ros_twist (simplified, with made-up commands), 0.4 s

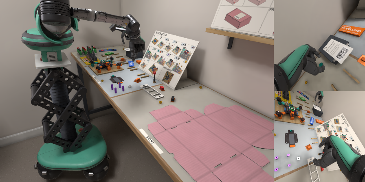R 381 -363 186, 1 0 -100, 65 76 1, 32, tips 15 14 124, 15 79 126, 6 43 74, -10 40 66, -22 39 60. L 622 258 116, -1 -2 -100, -94 35 0, 21, tips 15 -22 124, 15 -72 126, 7 -43 74, -10 -40 66, -21 -39 60. Base. Camera -69 -1243 494, 41 78 -47, 88 -47 -1

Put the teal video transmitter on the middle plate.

right_twist: {linear: {x: 0.000, y: 0.000, z: 0.000}, angular: {x: 0.00, y: 0.00, z: 0.00}}
right_gripper: {position: 0.032}
right_thumb: {thumb_x: 0.000, thumb_y: 0.000, thumb_z: 0.000}
right_index: {index_x: 0.000, index_y: 0.000, index_z: 0.000}
right_middle: {middle_x: 0.000, middle_y: 0.000, middle_z: 0.000}
right_ring: {ring_x: 0.000, ring_y: 0.000, ring_z: 0.000}
right_little: {little_x: 0.000, little_y: 0.000, little_z: 0.000}
left_twist: {linear: {x: 0.088, y: 0.088, z: -0.127}, angular: {x: 0.01, y: 0.00, z: -0.09}}
left_gripper: {position: 0.021}
left_thumb: {thumb_x: 0.000, thumb_y: 0.000, thumb_z: 0.000}
left_index: {index_x: 0.000, index_y: 0.000, index_z: 0.000}
left_middle: {middle_x: 0.000, middle_y: 0.000, middle_z: 0.000}
left_ring: {ring_x: 0.000, ring_y: 0.000, ring_z: 0.000}
left_little: {little_x: 0.000, little_y: 0.000, little_z: 0.000}
cmd_vel: {linear: {x: 0.000, y: 0.000}, angular: {z: 0.000}}
